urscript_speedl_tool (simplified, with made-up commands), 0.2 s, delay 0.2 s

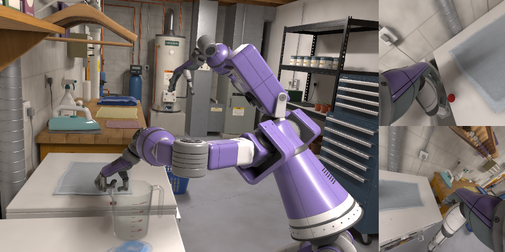R -26 150 1376, 0 100 0, -83 0 56, 96, tips 15 -12 123, 21 106 124, 4 106 125, -13 107 122. L -236 484 1034, 0 100 0, 98 0 22, 21, tips 16 -22 107, 17 -72 108, 6 -44 74, -10 -40 66. Camera 529, 2 21 98, 100 -7 0

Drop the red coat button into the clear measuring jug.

right: speedl(in_tool([0.000, 0.000, 0.000, 0.00, 0.00, 0.00]), a=5)
right: rq_move(0)
right: set_thumb([0.000, 0.000, 0.000])
right: set_index([0.000, 0.000, 0.000])
right: set_middle([0.000, 0.000, 0.000])
right: set_ring([0.000, 0.000, 0.000])
left: speedl(in_tool([0.003, 0.007, 0.083, 0.00, 0.00, 0.00]), a=5)
left: rq_move(198)
left: set_thumb([0.000, 0.000, 0.000])
left: set_index([0.000, 0.000, 0.000])
left: set_middle([0.000, 0.000, 0.000])
left: set_ring([0.000, 0.000, 0.000])
